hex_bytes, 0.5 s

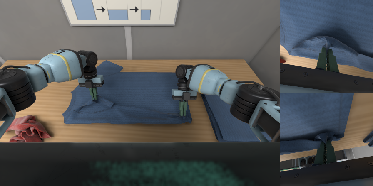R 218 592 332, -1 74 -67, 100 0 -1, 4. L -242 568 415, -1 93 -37, 100 0 -1, 4. Base. Head 0 52. Camera 1431, 0 79 62, 100 0 0

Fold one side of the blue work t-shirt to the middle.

8177FF7FB800800800F9084180582D80182C7FFFA6800800800800800
